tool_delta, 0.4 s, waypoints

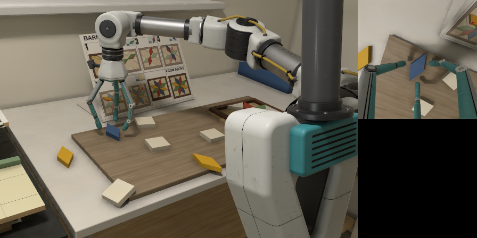R -165 485 1003, 0 100 0, 87 0 49, 69, tips 0 -41 200, 36 21 200, -35 21 200. Base. Camera 1316, 3 41 91, 100 -7 0

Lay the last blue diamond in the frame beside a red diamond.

R501501517500500499487t500508500i494496500m506497500 B500501500
